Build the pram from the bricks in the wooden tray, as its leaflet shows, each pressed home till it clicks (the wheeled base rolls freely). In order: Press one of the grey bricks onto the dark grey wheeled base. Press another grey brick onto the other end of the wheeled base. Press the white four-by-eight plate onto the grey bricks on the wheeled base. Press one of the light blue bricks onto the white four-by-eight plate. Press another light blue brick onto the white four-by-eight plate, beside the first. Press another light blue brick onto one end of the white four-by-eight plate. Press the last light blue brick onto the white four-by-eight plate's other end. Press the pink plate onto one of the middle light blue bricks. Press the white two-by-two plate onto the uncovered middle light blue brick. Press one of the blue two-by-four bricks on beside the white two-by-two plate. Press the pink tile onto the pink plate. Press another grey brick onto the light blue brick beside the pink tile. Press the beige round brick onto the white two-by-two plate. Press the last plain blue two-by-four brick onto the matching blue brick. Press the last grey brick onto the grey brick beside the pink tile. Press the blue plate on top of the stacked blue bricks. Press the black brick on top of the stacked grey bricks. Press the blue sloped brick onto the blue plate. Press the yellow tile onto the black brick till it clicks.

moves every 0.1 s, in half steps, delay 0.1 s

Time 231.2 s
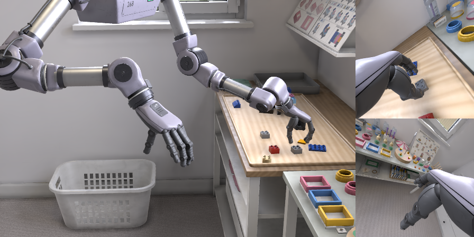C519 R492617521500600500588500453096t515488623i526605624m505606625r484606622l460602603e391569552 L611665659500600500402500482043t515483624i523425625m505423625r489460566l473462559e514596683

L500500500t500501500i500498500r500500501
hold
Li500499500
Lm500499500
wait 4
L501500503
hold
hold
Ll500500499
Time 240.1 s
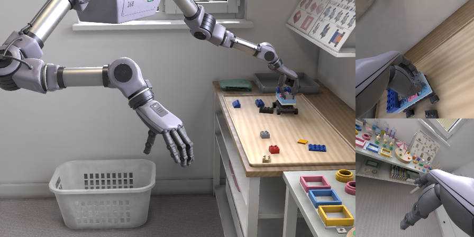C519 R492617521500600500588500453096t515488623i526605624m505606625r484606622l460602603e391569552 L626655768503600500400503502025t515473624i522433625m505433625r488457555l472460551e527575752

hold
L500500500
hold
Lt503470489i499515496m500516494
Lt501489498i500505499m500506499
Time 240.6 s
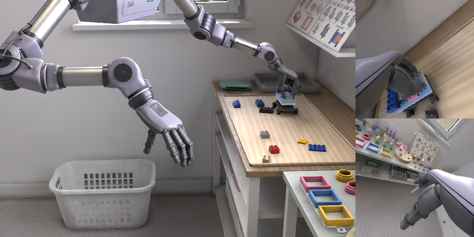C519 R492617521500600500588500453096t515488623i526605624m505606625r484606622l460602603e391569552 L626655768503600500400503502025t515473624i522433625m505433625r488457555l472460551e527575752

Lt500501500i500499500m500500499
Lm500500499
Li500499500m500499500
Lt500500499m500499500
Lt500502500i500497500m500497500
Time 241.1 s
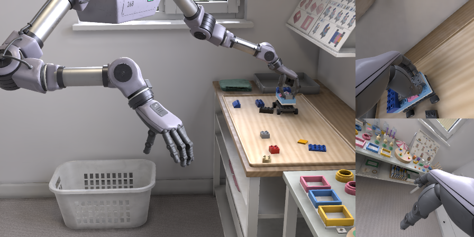C519 R492617521500600500588500453096t515488623i526605624m505606625r484606622l460602603e391569552 L626654768503600500400503502030t515476624i522431625m505431625r488457555l472460551e527575752

Lt500507500i501493500m500493500r500501503l500501502
Lt500509500i501491500m500493500r500503506l500501504
Lt500506500i501494500r500503507l500501504
Lt500502500i500499500r500501506l500501505
Lr500500505l500501504
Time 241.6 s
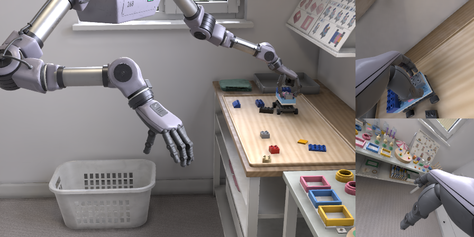C519 R492617521500600500588500453096t515488623i526605624m505606625r484606622l460602603e391569552 L626655768503600500400503502046t515484624i523422625m505424625r489460562l473461555e527575752

Lt500499501l500501504
hold
Lt500499500
L500498500
L500494500
L497480492500502500500
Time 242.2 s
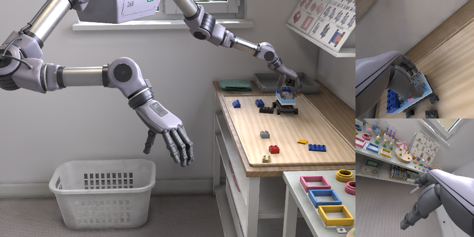C519 R492617521500600500588500453096t515488623i526605624m505606625r484606622l460602603e391569552 L626654768503600500400503502044t515483624i523423625m505423625r489460566l473462560e527575752

L493466478500508500500
L481468450500520500500
L471476420500530500500
L465486406499536502500
L463490401499538502500
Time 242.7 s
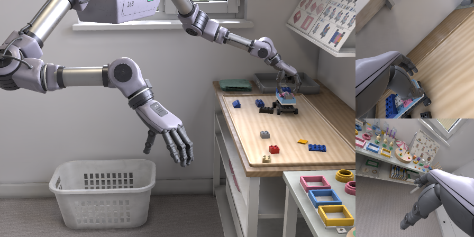C519 R492617521500600500588500453096t515488623i526605624m505606625r484606622l460602603e391569552 L621647755504600500402503518044t515483624i523423625m505423625r489460566l473462560e520572759

L465496401497538501500
L465500401497538501500
L465502401499538502500
L464502399499540502500
L464502399499540502500
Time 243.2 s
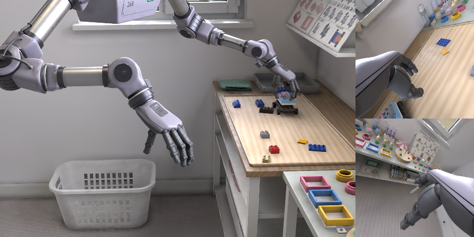C519 R492617521500600500588500453096t515488623i526605624m505606625r484606622l460602603e391569552 L611647728503600499414503551044t515483624i523423625m505423625r489460566l473462560e514575760

L465504401499538502500
L464506399499538502500
L464508399499538502500
L465508401499538502500
L466508404499538502500
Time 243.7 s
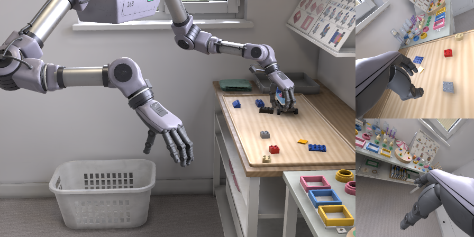C519 R492617521500600500588500453096t515488623i526605624m505606625r484606622l460602603e391569552 L601648701501600499437502578044t515483624i523423625m505423625r489460566l473462560e512585749

L465510401500538500500
L465512401500538500500
L463514401499538502500
L465514401501538503500
L465516401502538501500
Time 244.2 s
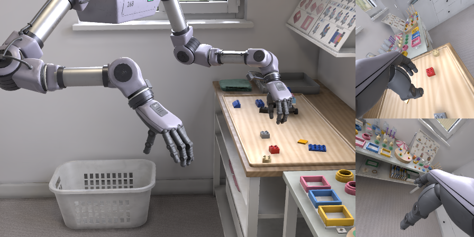C519 R492617521500600500588500453096t515488623i526605624m505606625r484606622l460602603e391569552 L592651675500600499469501595044t515483624i523423625m505423625r489460566l473462560e511595728

L465518401500536500500
L464524403500536500500
L466526404502536501500
L468532408502534501500
L473536421500530500500
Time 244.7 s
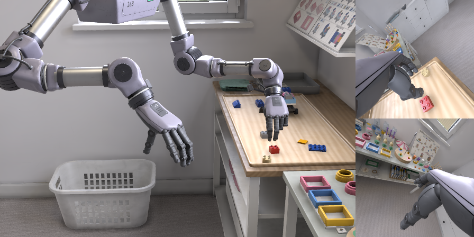C519 R492617521500600500588500453096t515488623i526605624m505606625r484606622l460602603e391569552 L582658648500600500503500600044t515483624i523423625m505423625r489460566l473462560e511600701

L480538447500522500500
L489534470500512500500
L495520488
L497506496
L500500500500500500500
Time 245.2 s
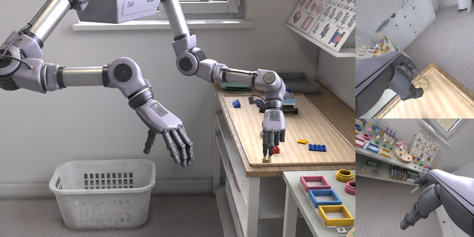C519 R492617521500600500588500453096t515488623i526605624m505606625r484606622l460602603e391569552 L578665638500600500517500598044t515483624i523423625m505423625r489460566l473462560e513598688

hold
hold
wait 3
L500510500
L499520502
L499528502
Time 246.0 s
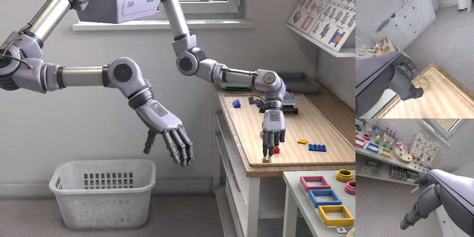C519 R492617521500600500588500453096t515488623i526605624m505606625r484606622l460602603e391569552 L578666638500600500517500598044t515483624i523423625m505423625r489460566l473462560e513598688

L500532500
L501528498
L500518500
L500510500
hold
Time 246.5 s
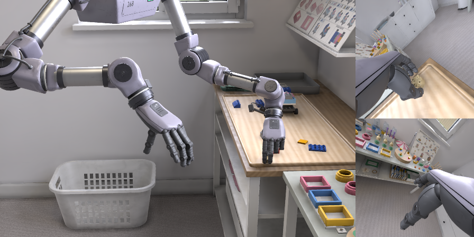C519 R492617521500600500588500453096t515488623i526605624m505606625r484606622l460602603e391569552 L578673638500600500517500598044t515483624i523423625m505423625r489460566l473462560e515597687

L500500500
hold
Lt500499500i500502500m500502500
Lt500496500i500505500m500505500
Lm500505500
Lt500496500i500505500m500505500
Lt500496500i500501500m500501500
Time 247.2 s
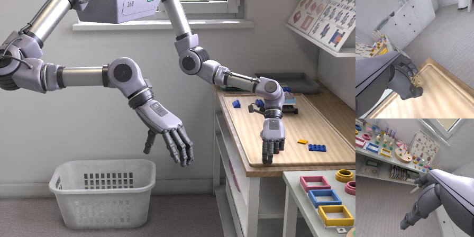C519 R492617521500600500588500453096t515488623i526605624m505606625r484606622l460602603e391569552 L578673638500600499517501598038t515480624i523426625m505427626r489460566l473462560e515597687

Li500499500
Lt500497500
Lt500497501
Lt500496501i500501500
Lt500496500
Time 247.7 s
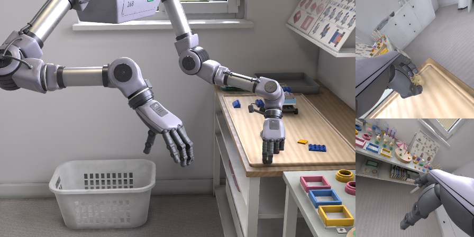C519 R492617521500600500588500453096t515488623i526605624m505606625r484606622l460602603e391569552 L578673638500600499517501598034t515475624i523426626m505427626r489460566l473462560e515597687

Lt500498500
Lt501489497i500506499m500506498r500500499l500500499
Lt502475491i499513497m500513495r500500497l500500497
Lt504463483i498521494m500520492
Lt504461481i498523493m500522491r500500497l500500498
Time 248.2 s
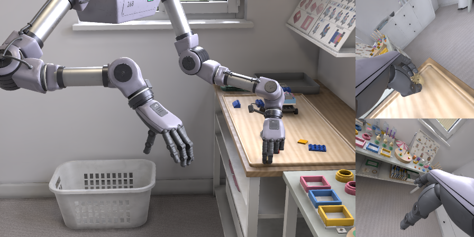C519 R492617521500600500588500453096t515488623i526605624m505606625r484606622l460602603e391569552 L578673638500600499517501599030t516471624i523425626m505426626r489460564l473462558e515597687

Lt504463482i498524493m500523491r500500497l500500498
Ll500500498
Lr500500497l500500498
Lt503464483r500499497l500500498
Ll500499498
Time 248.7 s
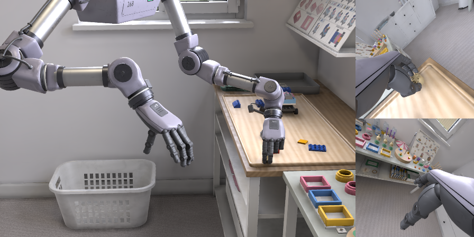C519 R492617521500600500588500453096t515488623i526605624m505606625r484606622l460602603e391569552 L578673638500600499517501599029t516470624i523425626m505426626r489460559l473462555e515597687

Lr500499498l500499498
Lr500499498l500499498
Lm500524490l500499498
Lr500499499
Lr500499499l500499499
hold
hold
hold
hold
Lt503464484
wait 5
Lt503464484
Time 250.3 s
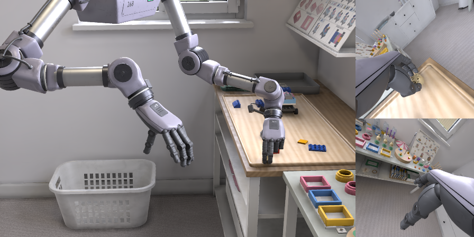C519 R492617521500600500588500453096t515488623i526605624m505606625r484606622l460602603e391569552 L578673638500600500517501599029t515470624i523425626m505426626r488457555l472460551e515597687

hold
hold
hold
hold
hold
hold
Lt503465484
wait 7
L500500500
L500484500
L500466500
L499452497500502500500t505464483m500518493
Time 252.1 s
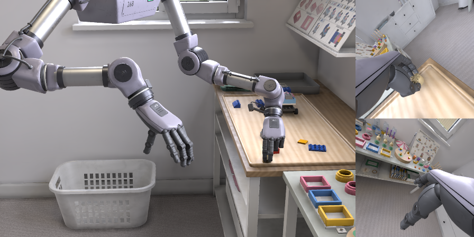C519 R492617521500600500588500453096t515488623i526605624m505606625r484606622l460602603e391569552 L578671638500600500517500599023t514469623i523430625m505431624r488457555l472460551e515597688

L499450497t505467486i499518495m500516494
L500468500t504471489i499516496m500515495
Lt505467486i499518495m500517494
Lt505468487m500516494
Lt504475490i499514496m500513495
hold
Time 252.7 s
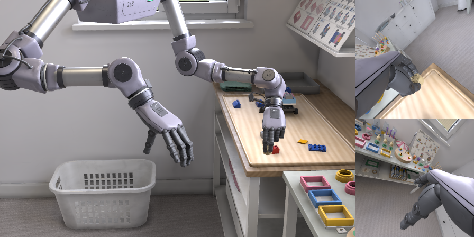C519 R492617521500600500588500453096t515488623i526605624m505606625r484606622l460602603e391569552 L578663638500600500518500598023t514469624i523430625m505430625r488457555l472460551e512598689

hold
B498504504
B494511512
B490518518
B491516516
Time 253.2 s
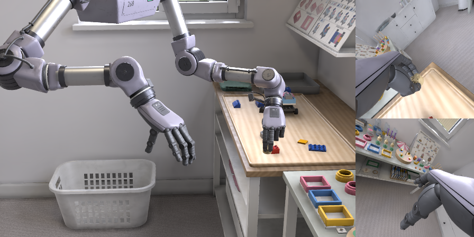C519 R494617524500600500589500454096t515488623i526605624m505606625r484606622l460602603e392569553 L578663642500600500516500599024t514469624i523430625m505430625r488457555l472460551e512598692

B498510510
B508512511
B517523520
B524535531
B527540535
